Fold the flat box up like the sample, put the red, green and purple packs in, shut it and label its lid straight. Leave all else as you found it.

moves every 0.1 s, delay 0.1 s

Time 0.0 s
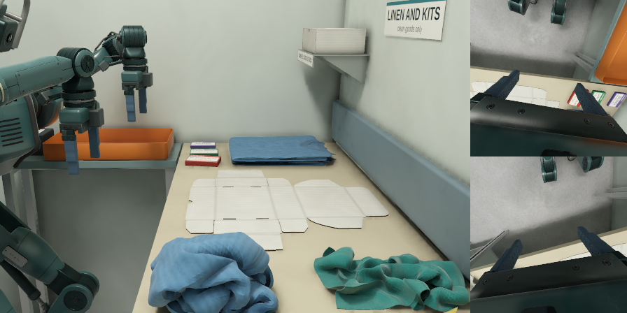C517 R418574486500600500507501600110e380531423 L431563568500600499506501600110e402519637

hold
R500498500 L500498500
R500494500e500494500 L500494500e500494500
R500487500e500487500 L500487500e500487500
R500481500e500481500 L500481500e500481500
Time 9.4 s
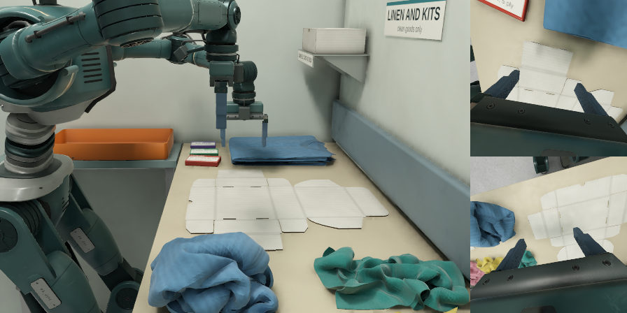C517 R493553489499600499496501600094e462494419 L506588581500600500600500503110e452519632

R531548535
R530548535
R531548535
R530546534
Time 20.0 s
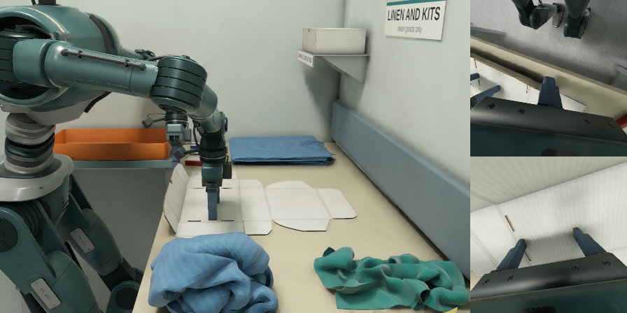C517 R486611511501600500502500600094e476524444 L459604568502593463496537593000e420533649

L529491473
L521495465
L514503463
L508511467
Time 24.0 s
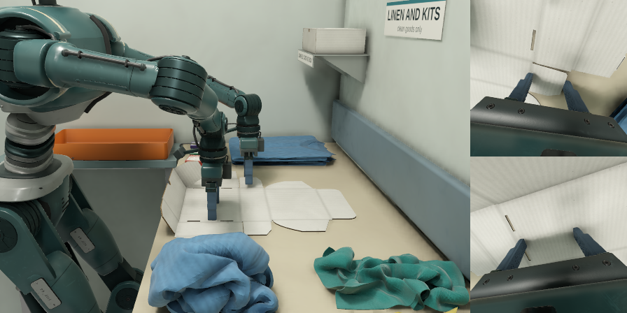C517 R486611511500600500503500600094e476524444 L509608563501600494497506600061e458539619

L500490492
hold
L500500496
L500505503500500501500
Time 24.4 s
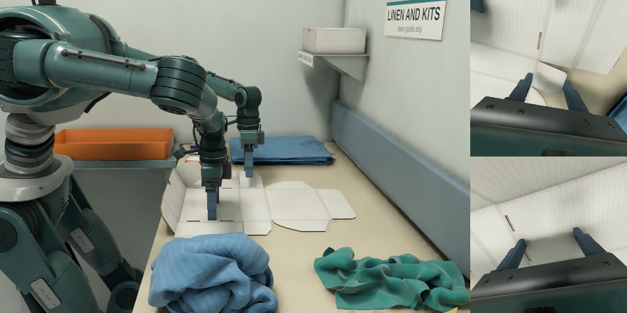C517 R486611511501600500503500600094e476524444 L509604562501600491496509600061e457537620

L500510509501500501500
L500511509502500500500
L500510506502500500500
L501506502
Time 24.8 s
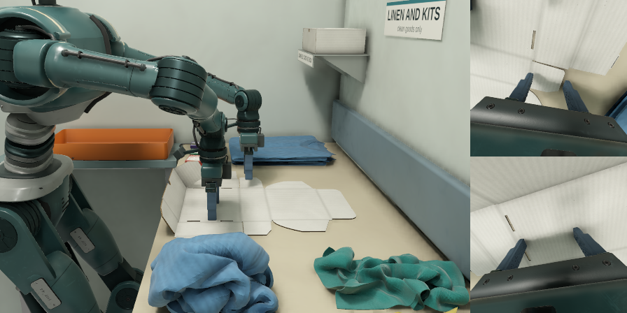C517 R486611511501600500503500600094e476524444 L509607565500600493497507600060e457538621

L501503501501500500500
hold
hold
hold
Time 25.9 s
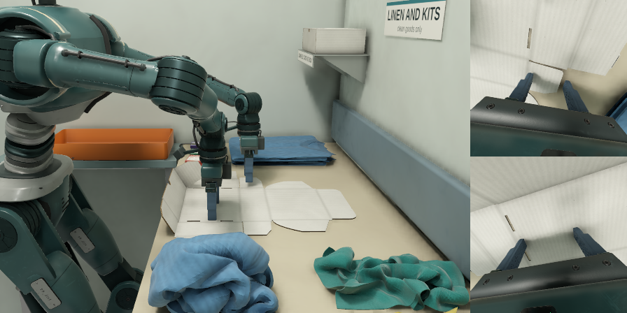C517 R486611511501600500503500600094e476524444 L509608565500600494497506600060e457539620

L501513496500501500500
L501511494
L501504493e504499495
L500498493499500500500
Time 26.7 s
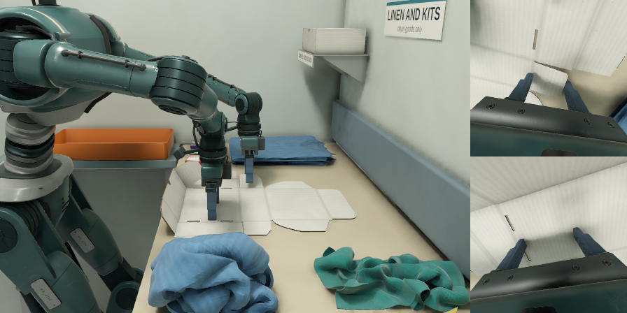C517 R486611511501600500503500600094e476524444 L509607563501600493497507600061e458538619

L500491493490501500500
L500493493488501500500
L500493493488500500485
L500490490490500500500
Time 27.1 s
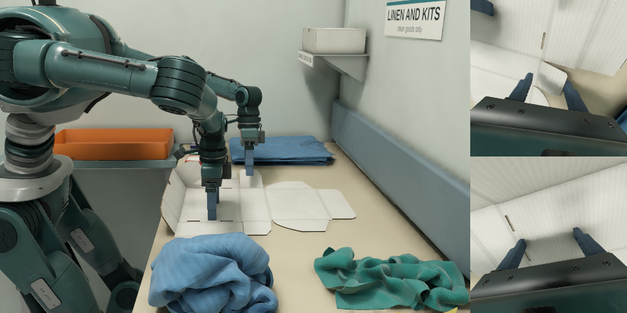C517 R486611511501600500503500600094e476524444 L509603561501598479497521598061e456538623

L500487488492500500476
L500487483
L501489478498500500500
L501493471496500500500
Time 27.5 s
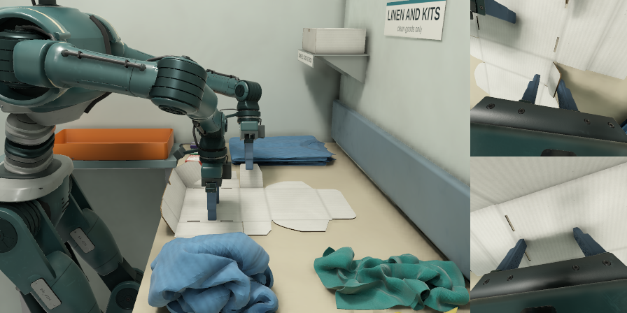C517 R486611511501600500503500600094e476524444 L509598555501596471497529596034e455538624

L501498469493500500500
L501507471490500500500e503509490
L502515473488500500500
L501521480487500500500
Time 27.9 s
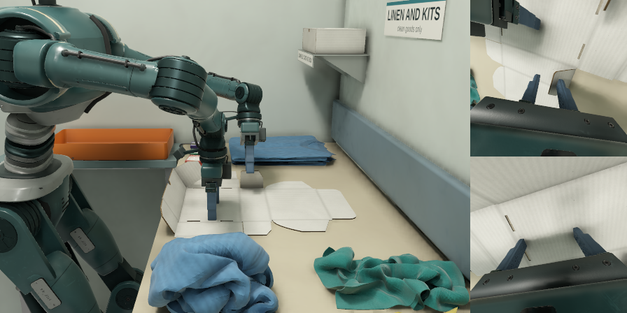C517 R486611511501600500503500600094e476524444 L510598543501592460497540592034e457541619

L501523486488500500500
L501519493492500500500
L501514497496500500500
L501508499
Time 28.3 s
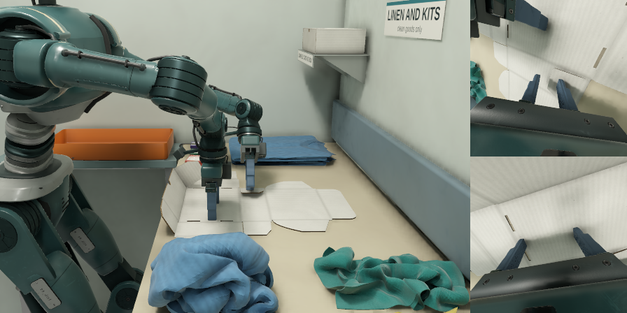C517 R486611511501600500503500600094e476524444 L510606537501585448497552585034e455548616

L501506499
hold
L501506499
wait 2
L488500505
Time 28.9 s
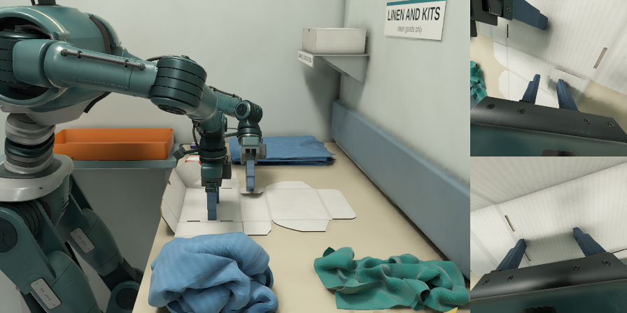C517 R486611511501600500503500600094e476524444 L510607537501585447497553585034e455548616

L475495510
L465492515
R497507497 L466490515500500500540
R497495487 L473494509500500500540e485492521
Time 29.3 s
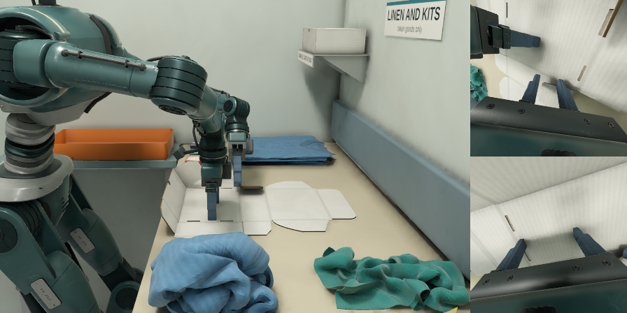C517 R486611511501600500503500600094e476524444 L499604542502585447497553585035e450548624

R496480475502500501460 L482497502501500500540
R495463468507499500460 L488501496507500501540
R490456465513498500460 L491505492515500501533
R485456464516498500460 L493507490519501501500
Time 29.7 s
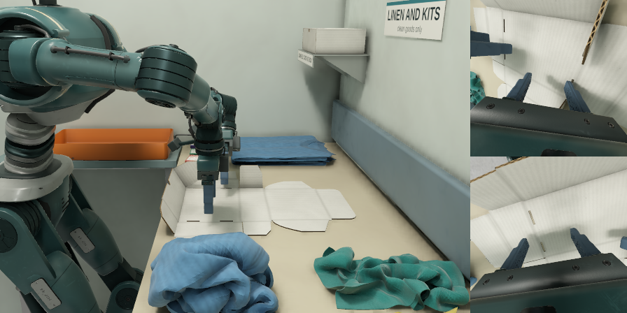C517 R484601500500600506501494600079e472519432 L492603542501588453497547588070e446545629

R478462465516498500460 L494507490519501500500
R464477470513498500460e450493446 L494507491519500500500e514499485
R451494476510499500460 L493506491519499500500e522496469
R445504479509499501460 L494506491520500501500
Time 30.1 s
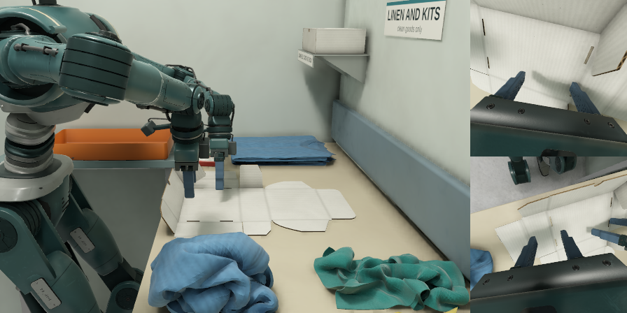C517 R471588487500596527499473596043e453513405 L489606538501598479497521598090e455544619

R447511481509499501462 L494506491518500501500
R463523487506499500500 L494508494511500500500
R481533494 L495511497
R495532499 L497515499
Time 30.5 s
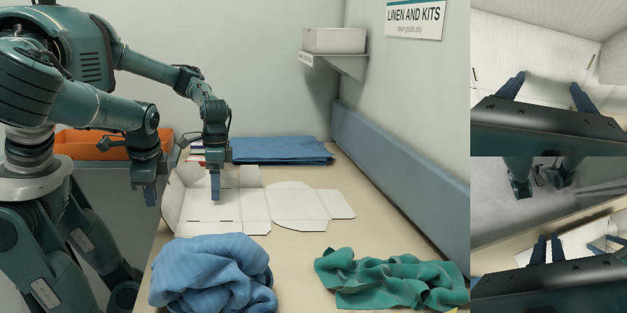C517 R453594480500593537498463593007e432517392 L486609535501600500497500600090e463543606

R500524500500500501500 L500515499
R501514500 L500511499500500500500
R501506500
hold
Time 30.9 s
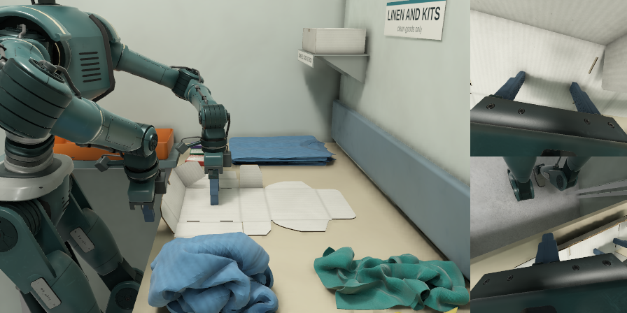C517 R452603480499593537498463593000e434521394 L486611535501600501497499600090e463545605

hold
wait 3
R502501499
hold
R502500500
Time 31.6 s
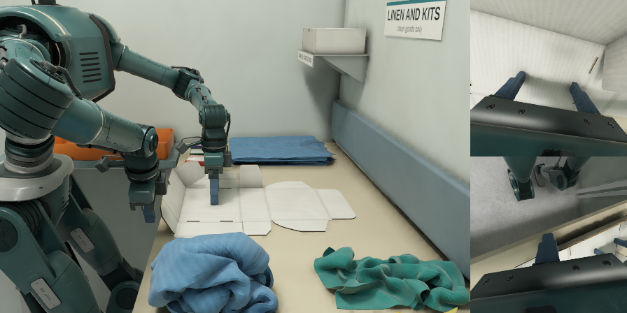C517 R452603480499593537498463593000e434521394 L486611535500600501497499600090e463545605

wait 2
R520503498
R539504499e519495509
R543497506
R536490516
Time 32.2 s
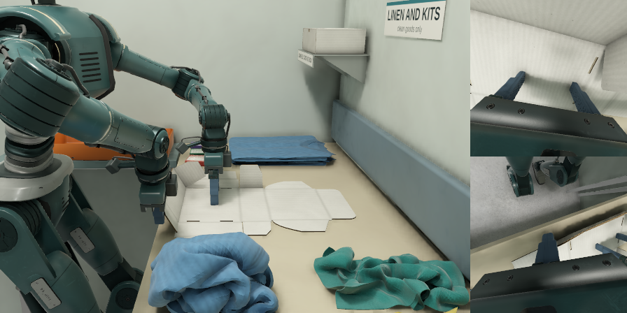C517 R460604480499593537498463593000e438521395 L486611535500600501497499600090e463545605

R526489528
R519494536
R513503538
R508512533
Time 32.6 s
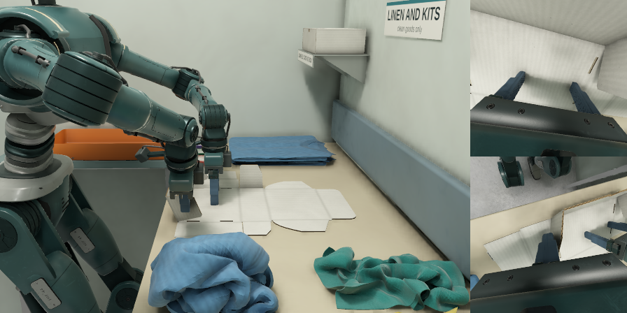C517 R472600490499593537498463593000e451520404 L486611535500600501497499600090e463545605

R499517526
R491517520
R487515512
R489511506e503505504
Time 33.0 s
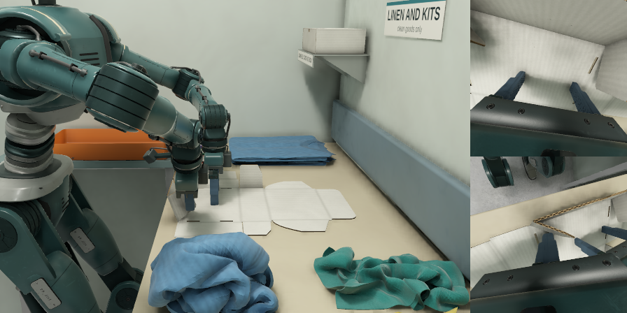C517 R472605502499593537498463593000e460525414 L486611535500600501497499600090e463545605

R494507502
hold
hold
hold
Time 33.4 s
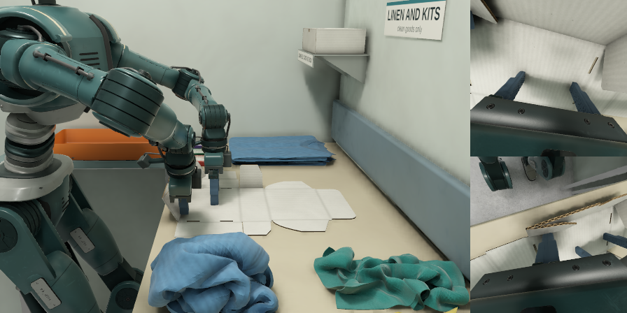C517 R468608503499593537498463593000e461526415 L486611535500600501497499600090e463545605

hold
R503500498
R512496489
R522492478
R528492468
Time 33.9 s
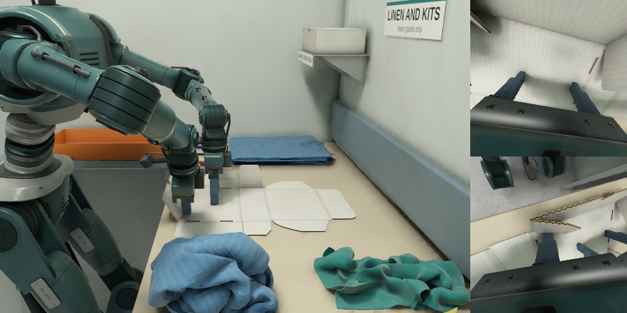C517 R471607500499593537498463593000e460525414 L486611535500600501497499600090e463545605

R532495465499500500540
R542499471493500500540
R554503480487500500540
R561505489482500500540e533493538
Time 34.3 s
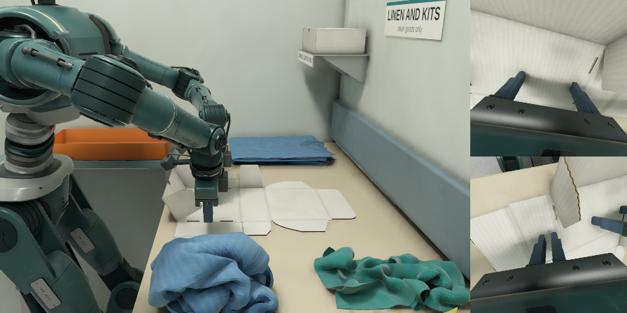C517 R486605488499595531498469595016e456521409 L486611535500600501497499600090e463545605

R561506493481500500539e535495546
R547505497485500499500e525496537
R529504498491500499500
R515503498495500499500
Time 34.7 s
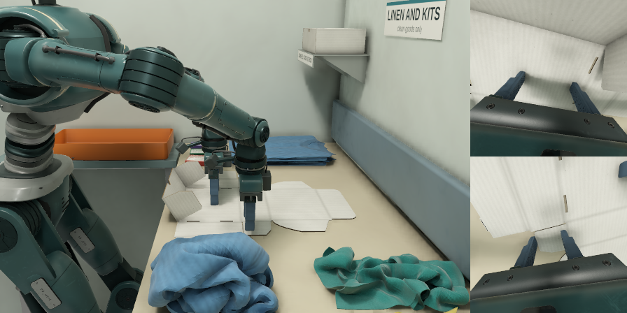C517 R508607485499600509497491600052e468519425 L486611535500600501497499600090e463545605

hold
R502501500
R501501500
hold
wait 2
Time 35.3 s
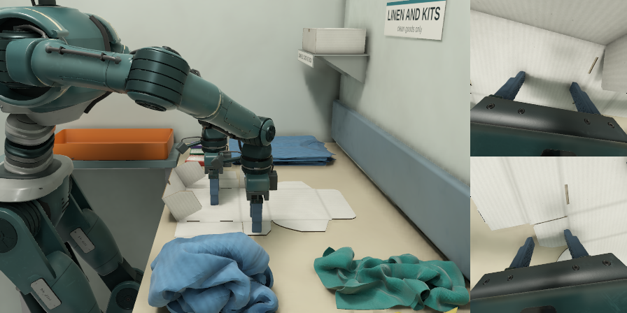C517 R510608485500600506497494600060e470519428 L486611535500600501497499600090e463545605

hold
R501502500
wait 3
R500510501
R499517502
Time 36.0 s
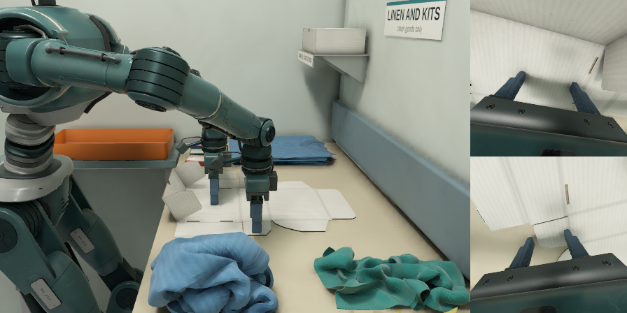C517 R510608485500600506497494600060e470519428 L486611535500600501497499600090e463545605

R499514505
R500505507
R500504507 L500511499
R500503507
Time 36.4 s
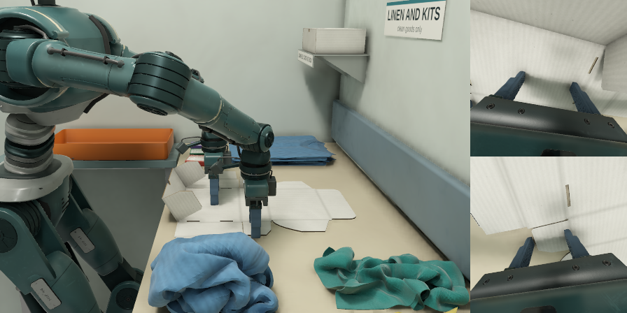C517 R510611485500600505498495600061e471521430 L486611535501600501497499600090e463545605

R500499506
R500494505503500501500
R500487507505500501500
R500483508506500500500
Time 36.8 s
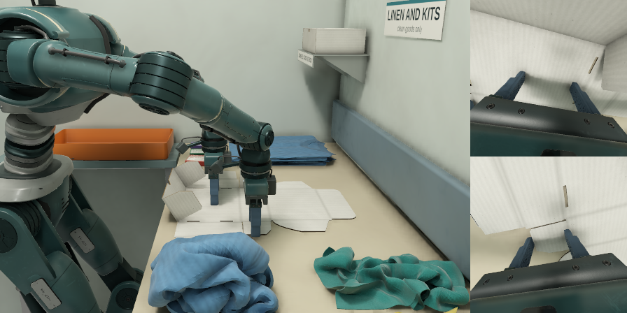C517 R510610486500600505497495600061e471521430 L486611535500600501497499600090e463545605

R500485509
R500491509
R500496508503500501500
R500500505
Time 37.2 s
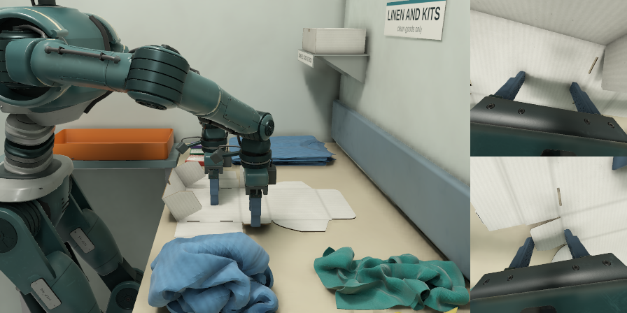C517 R510605487500600508498492600061e470519428 L486611535500600501497499600090e463545605

R500505498501499500500
R500510492499499500500
R500512491498500500500
R501511494498501501500
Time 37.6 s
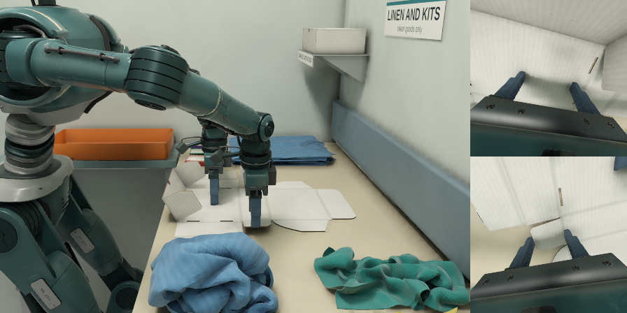C517 R510606486500600508497492600060e470519427 L486611535500600501497499600090e463545605

R502507498
R501504499499500500500
hold
hold
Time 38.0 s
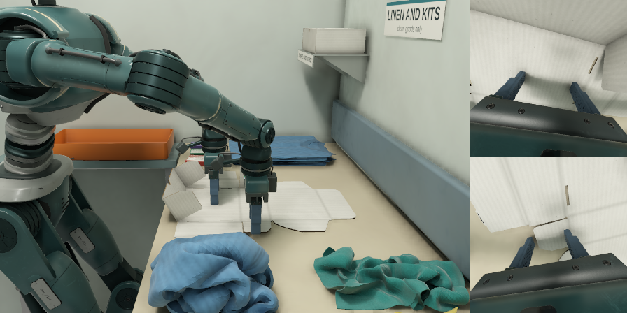C517 R510609485500600506498494600060e470520428 L486611535500600501497499600090e463545605

hold
R501508500
R500514501
R500511505
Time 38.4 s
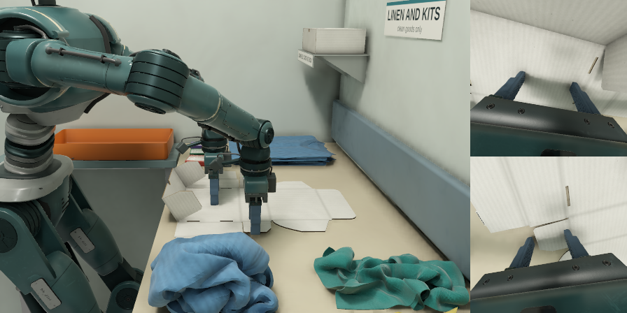C517 R510610485500600506498494600060e470521428 L486611535500600501497499600090e463545605

R501504508
R500499509
R500494508503499500500
R501487506504500500500
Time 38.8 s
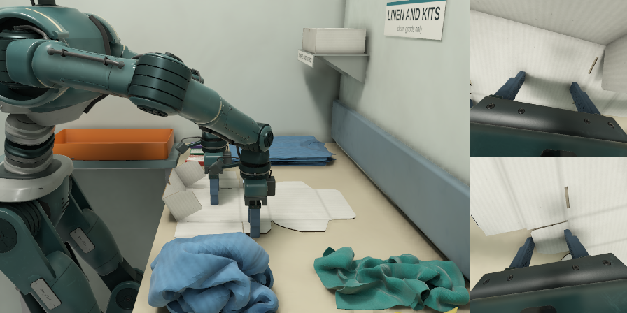C517 R509611486500600505498495600061e471522430 L486611535500600501497499600090e463545605

R501483508506500500500e497491493
R501486508508500500500e495494490
R501490507511499500500e493499487
R501493507513499501500
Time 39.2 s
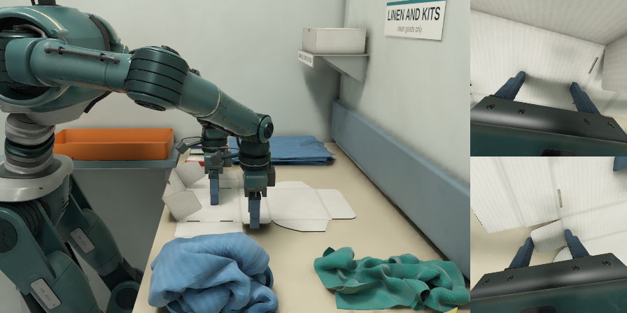C517 R509605487500599511498489599061e469519427 L486611535500600501497499600090e463545605

R501492508512500501485
R501490511510500500500
R500488513508500500477
R500488518
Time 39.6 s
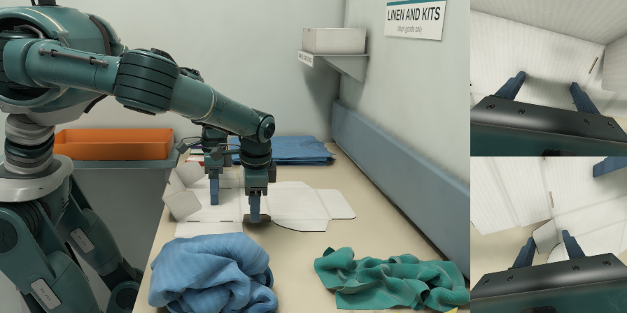C517 R509602490500597526498474597048e467520422 L486611535500600501497499600090e463545605

R500489523
R500493528504499500500
R500499531508500501500
R501508530511500501500
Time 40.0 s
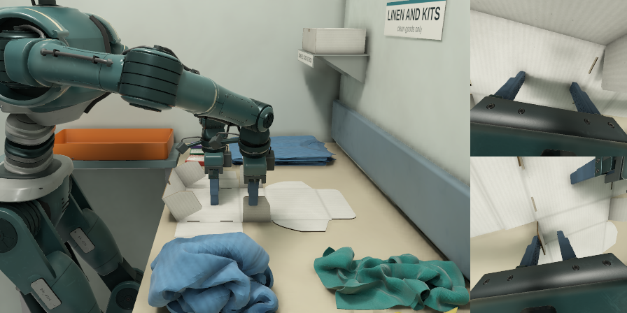C517 R509597499499595531497469595034e468519425 L486611535500600501497499600090e463545605

R501516527512500500500
R501521520513500500500
R501523513512500500500
R501520507508500500500
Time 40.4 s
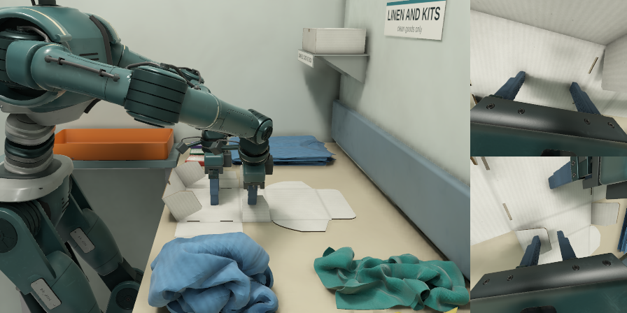C517 R509602510499589546497454589034e469527428 L486611535500600501497499600090e463545605

R501515503504500500500
R501509502
hold
hold
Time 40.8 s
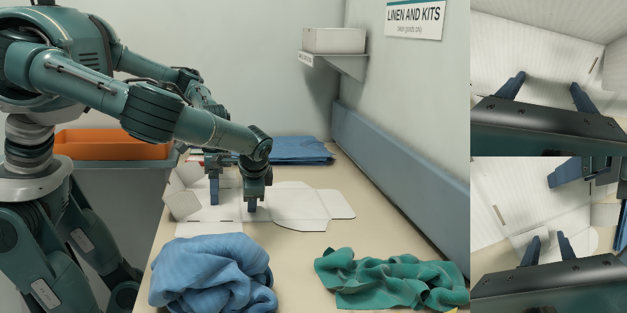C517 R509607512499585553497447585034e467533427 L486611535501600501497499600090e463545605

R503502500494499504500
R504496497487498507496e513483519
R506491490483498508500
R506488483481498508489
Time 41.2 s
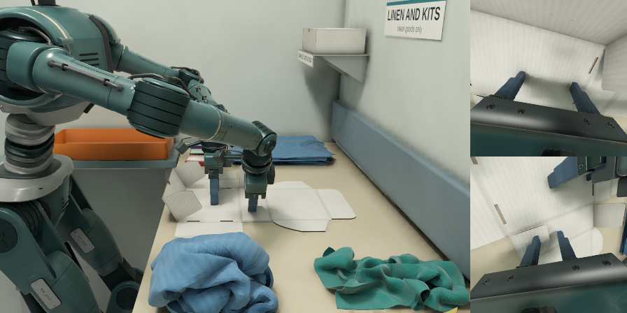C517 R509606511494589545499455589033e470530432 L486611535500600501497499600090e463545605

R505492478481497509500
R505497475480497509491
R503505469478497510500
R501510467478498510483
